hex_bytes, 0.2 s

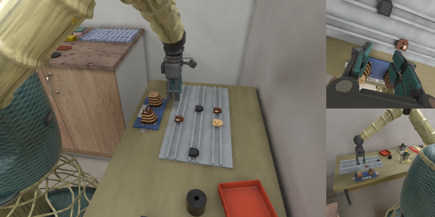R 28 494 746, 0 100 0, -19 0 -98, 48. Base. Camera 591, -2 61 79, 100 4 0

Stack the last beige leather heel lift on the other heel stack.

A388D484C800800800918800800800
